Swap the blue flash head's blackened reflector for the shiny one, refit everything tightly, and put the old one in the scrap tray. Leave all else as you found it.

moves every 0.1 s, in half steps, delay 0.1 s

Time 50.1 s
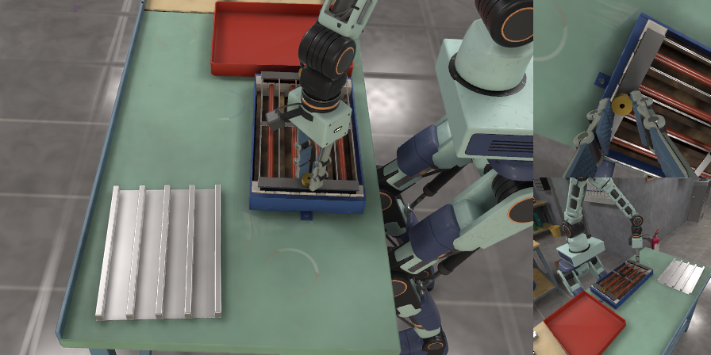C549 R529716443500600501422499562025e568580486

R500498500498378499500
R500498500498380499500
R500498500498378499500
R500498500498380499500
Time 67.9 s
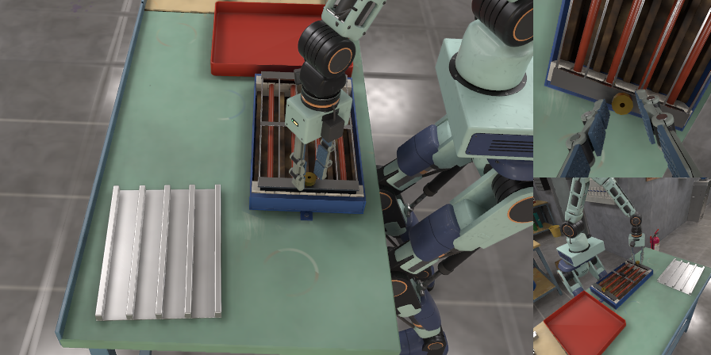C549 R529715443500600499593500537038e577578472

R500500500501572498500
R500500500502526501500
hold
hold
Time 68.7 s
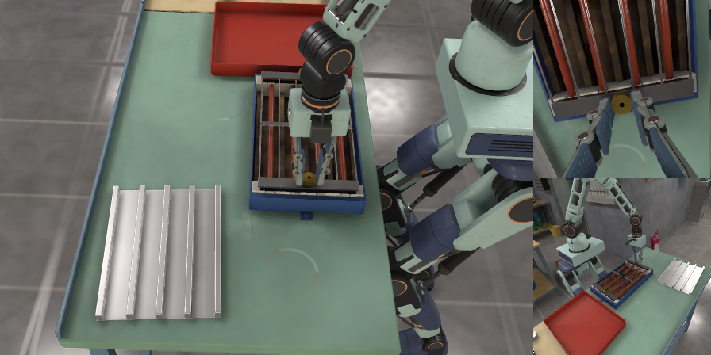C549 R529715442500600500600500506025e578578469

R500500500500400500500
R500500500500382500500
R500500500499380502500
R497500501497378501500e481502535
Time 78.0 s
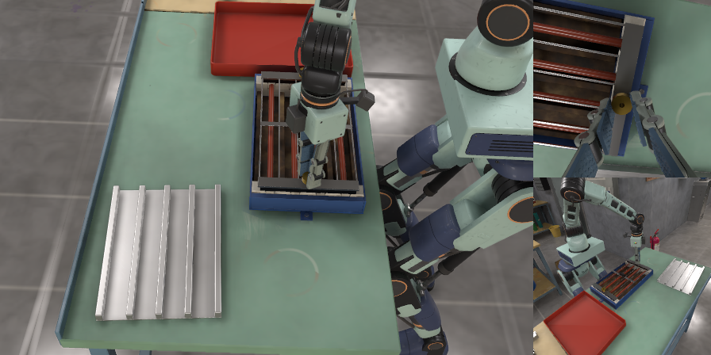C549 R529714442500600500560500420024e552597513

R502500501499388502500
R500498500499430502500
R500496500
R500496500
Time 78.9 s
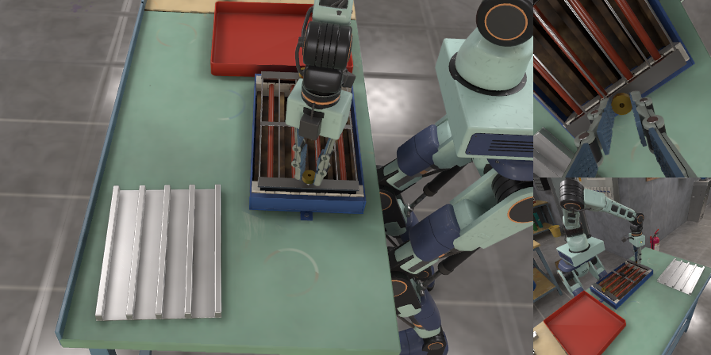C549 R529713443500600500593500462024e550602517

R490474501500534500500
R481474500501568498500
R474482500501592498500e515474479
R471488501500604500500
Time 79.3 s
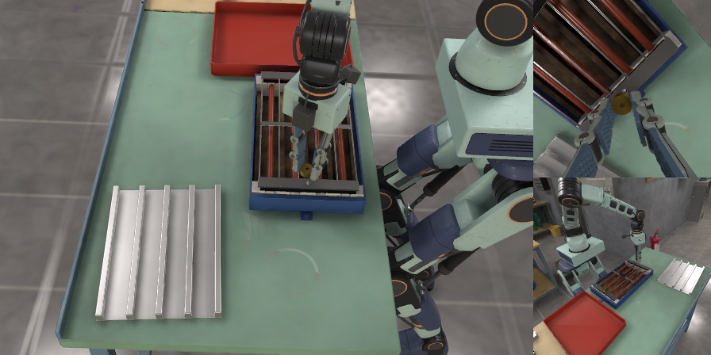C549 R526708443500600500574500433024e553597515

R471492501500608500500
R471494498500610500500
R471496498500612500500
R469498500500612500500
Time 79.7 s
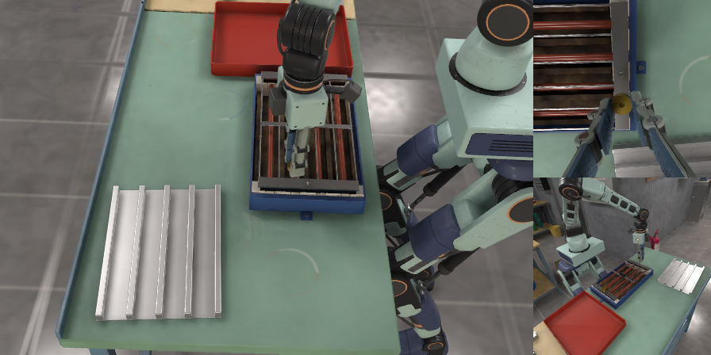C549 R521707443500600500512500401024e556592510

R471498501500610500500e507486469
R471498501500610500500
R471500501500610500500
R469500500500612500500
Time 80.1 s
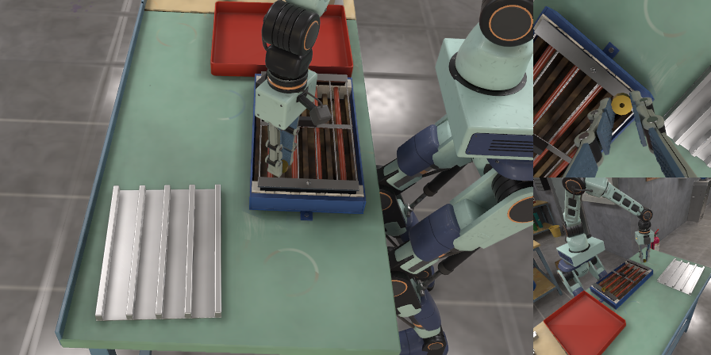C549 R514706443500600500426500432024e558588500

R469502500501610498500
R469502500501612498500
R471506501502610501500
R471508501502610501500
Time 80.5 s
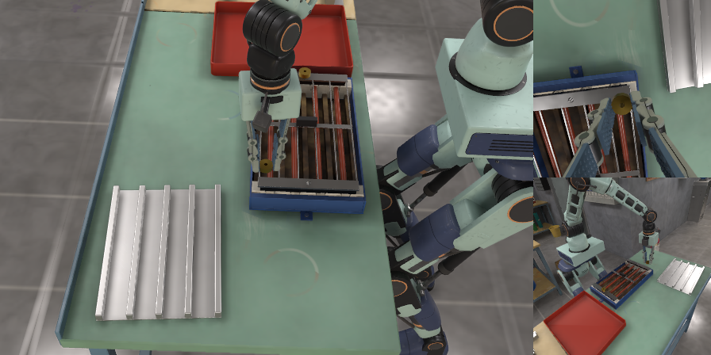C549 R507707443501600500400501509024e558587492

R469510500500610500500e494508472
R471516501500610500500
R471524501500610500500
R471532501500610500500
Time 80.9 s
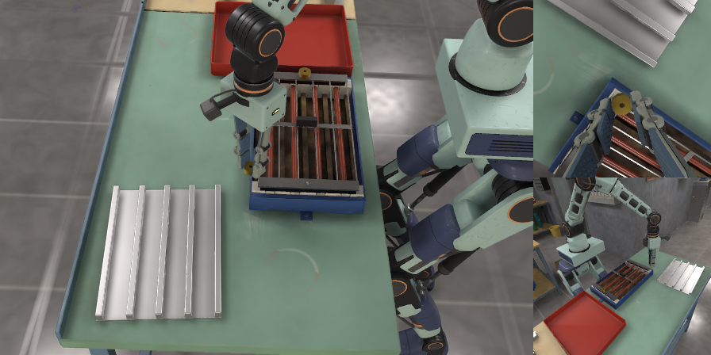C549 R501710443500600500439500579024e557589485

R474554500500596500500
R478574501499578502500
R488572500499544502500
R497556501
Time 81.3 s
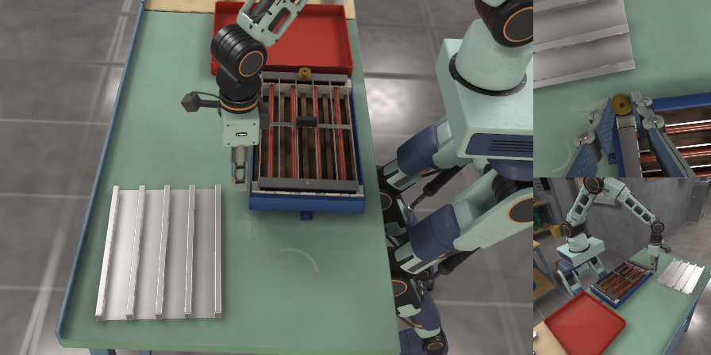C549 R496720443500600500495500600024e552594480

R502538501
R503524499502500501500
R501510498
R500502500500500500500
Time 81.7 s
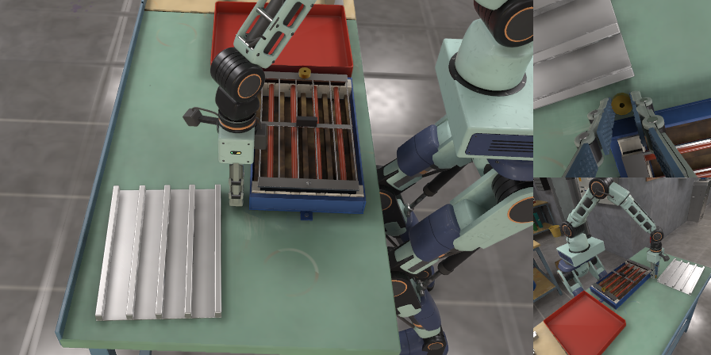C549 R496729443500600500502500600024e549599477

hold
hold
R501502498500500500514
hold
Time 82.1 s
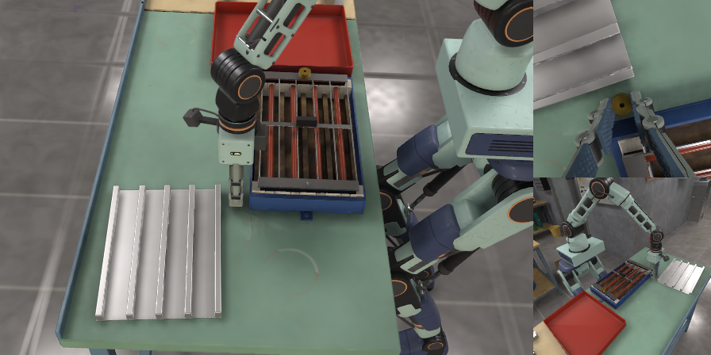C549 R495729443500600500502500600024e549599477

R500502500
hold
R500496500
R500478500
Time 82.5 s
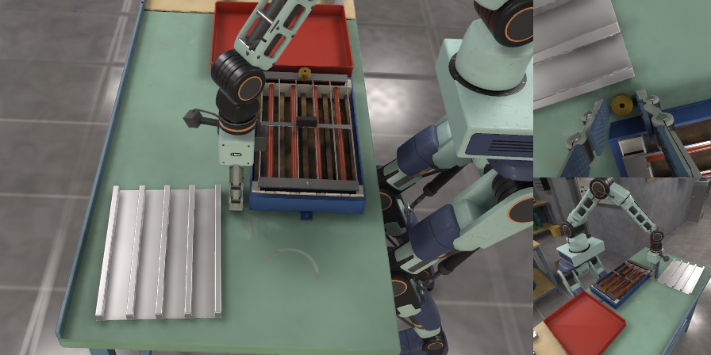C549 R495730443500600500502500600038e549599477

R502454504500504500500
R507424516500516500500
R513408529501534498500
R526418554499564497500e557442526
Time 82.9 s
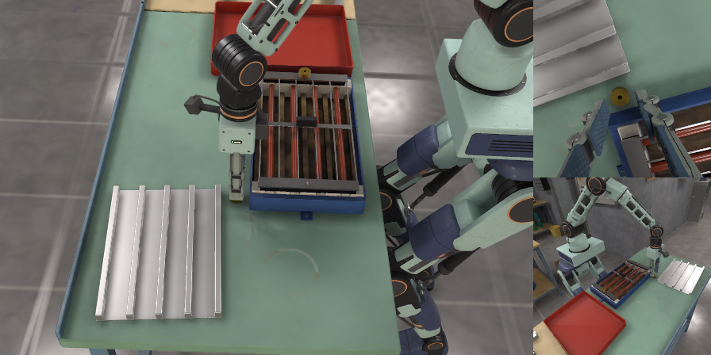C549 R496718446499600500511500599038e557590480

R535442576499590497500e560446528
R540466595501608498500e559454522
R543486597501614498500
R541498596501614498500
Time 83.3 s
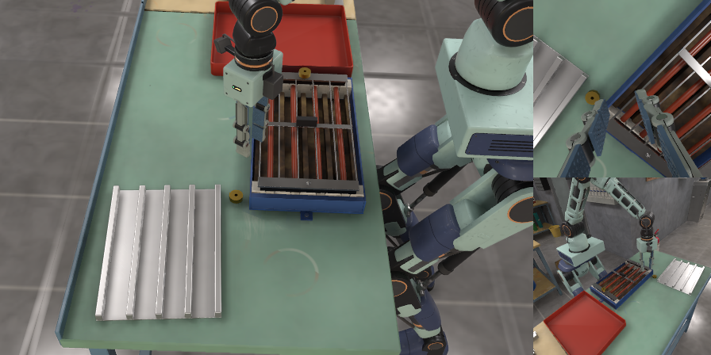C549 R504707462500600500572500570038e569580485

R541500596501614498500
R545500598501616498500
R545500598501616498500
R544500600501616498500
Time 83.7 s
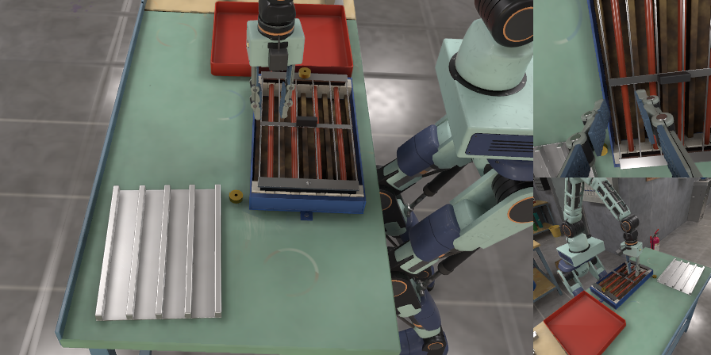C549 R514706483500600499600500491038e578575487

R543500597503614499500
R544500600503616499500
R543500597501614498500
R540500591501608498500
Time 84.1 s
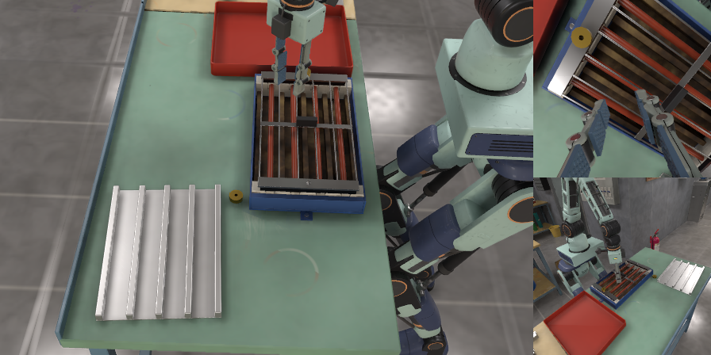C549 R522706502500600500566500425038e582573489

R537500582501596498500
R528500562501572498500
R516500538503544499500
R508502517503522499500
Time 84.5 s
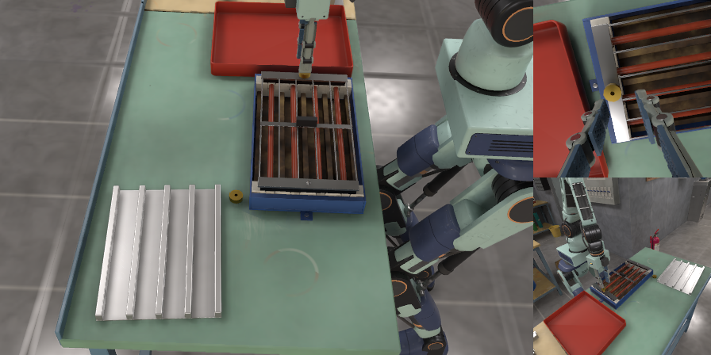C549 R531706520500600499498499400038e584572492

hold
R500500500
hold
R500504500500502500500
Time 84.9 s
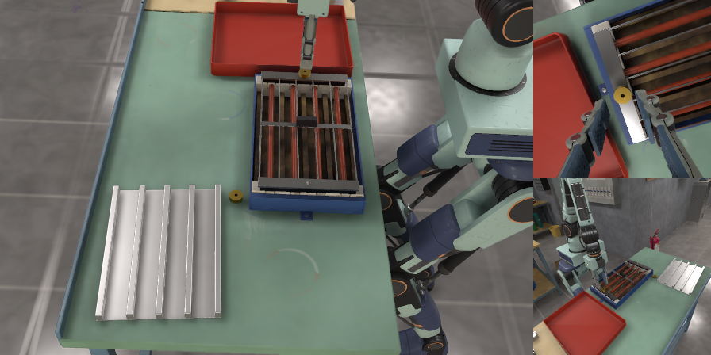C549 R531706521500600500492500400038e584572492

R500520500500516500500
R501536498500526500500
R498542499500520500500
R498536499500508500500
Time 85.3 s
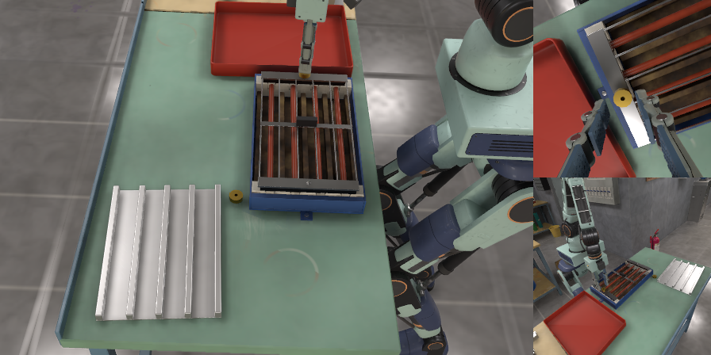C549 R532712521500600500480500402038e578575492

R500522500
hold
hold
R500500500500500500476
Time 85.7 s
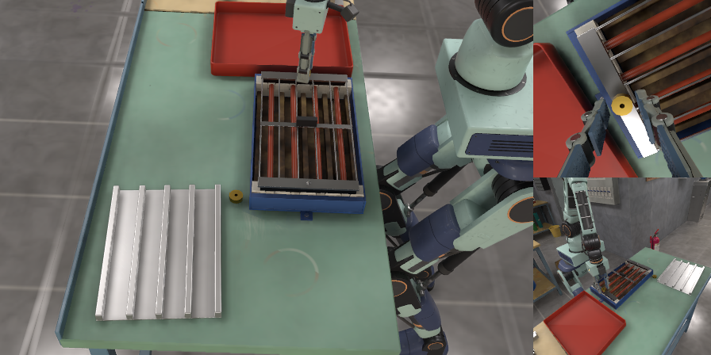C549 R531716521500600500478500402038e576576492

R500500500
hold
hold
hold
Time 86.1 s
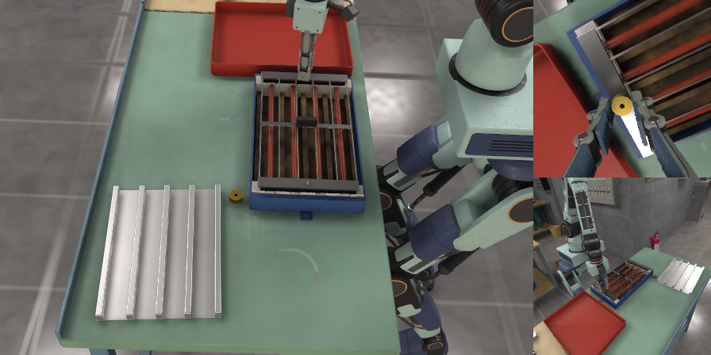C549 R531716521500600500478500402026e576576492

hold
hold
hold
R500500500500450500500e506496520
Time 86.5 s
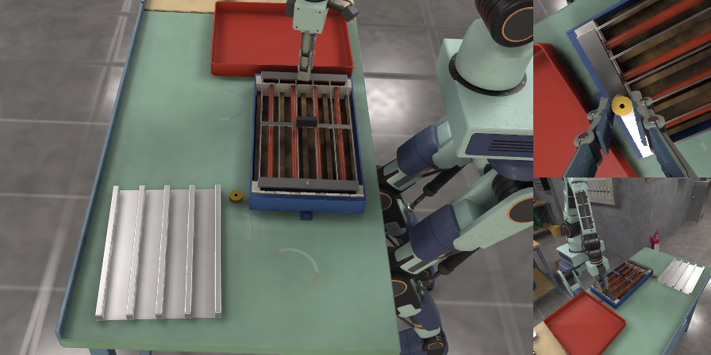C549 R531716521500600500478500402025e576576492

R500498500500400500500
R500498500500380500500
R500498500500378500500
R500498500500380500500
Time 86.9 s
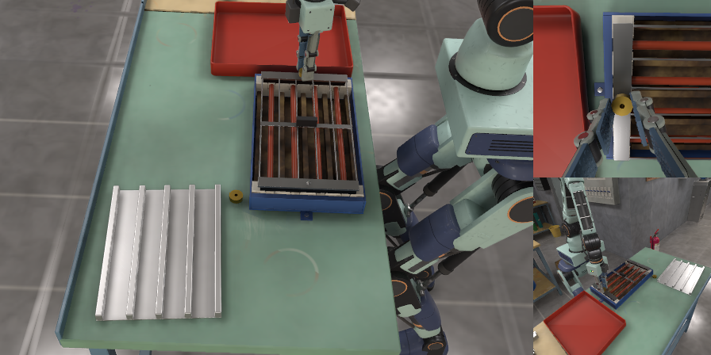C549 R531716521500600500546500411025e578575498

R500498500500380500500
R500498500500382500500
R500498500500380500500
R500498500500380500500
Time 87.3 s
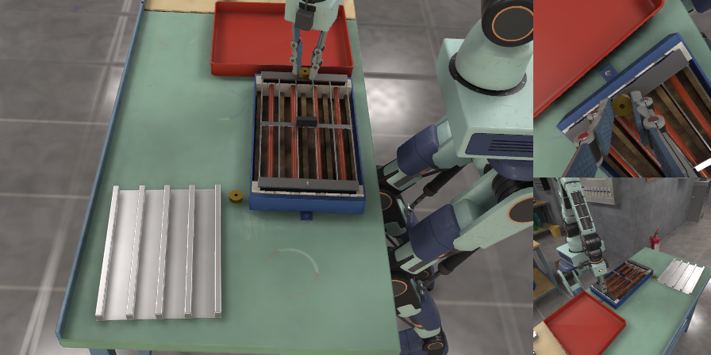C549 R531716521500600500598500480025e580575503

R500498500500380500500
R498498499498382499500
R498498499498380499500
R501498498500380500500e510502532
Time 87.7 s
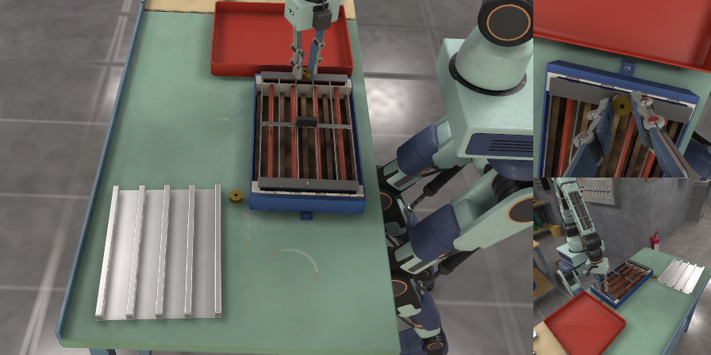C549 R531716521501600500576499565025e581575508

R501498498499382502500
R500498500499382502500
R498498499500378500500
R498498499500382500500
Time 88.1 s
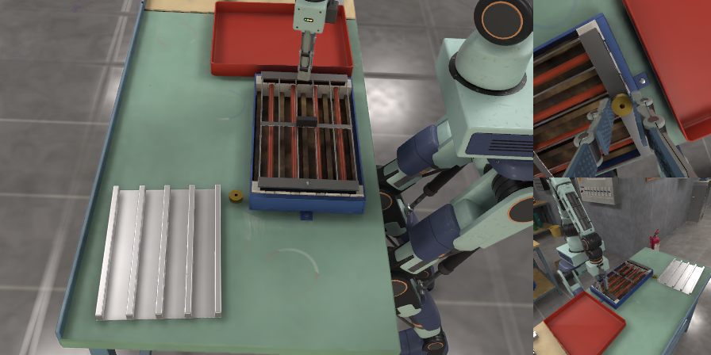C549 R531716521500600500497500600025e583575514

R498498499500380500500
R500498500499380502500
R500498500499378502500
R498498499500382500500
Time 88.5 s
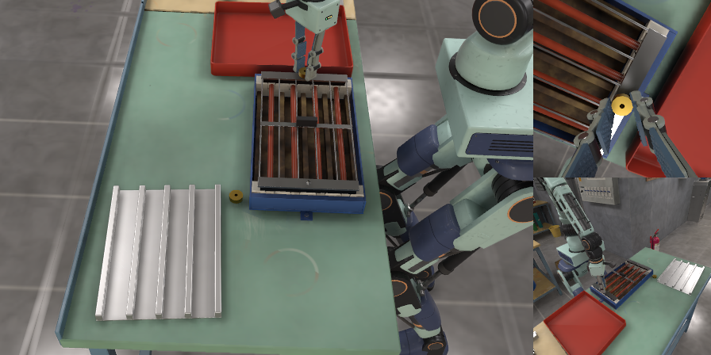C549 R531716521500600500420500560025e585577521

R498498499500382500500
R498498499500380500500
R498496499499380502500e516516546
R498496499499380502500
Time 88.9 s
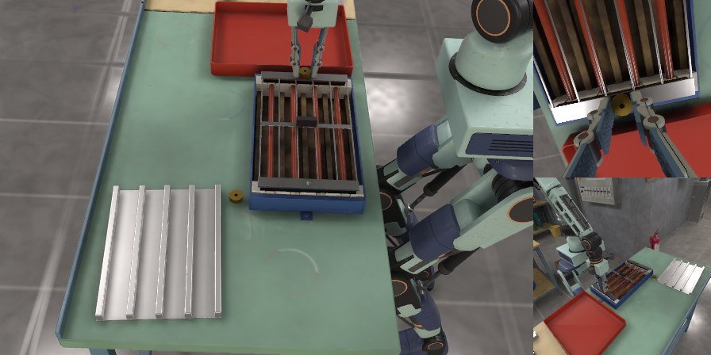C549 R531716521500600500403501476025e588579529

R498496499499388502500
R498496499499430502500
R498496499499472502513
hold
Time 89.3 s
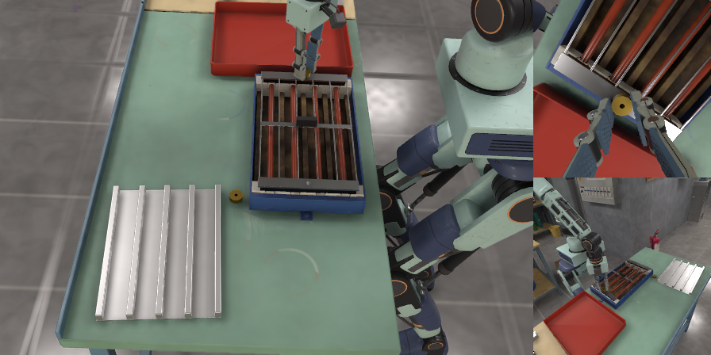C549 R532716521500600500438501422025e589582535

hold
hold
hold
hold
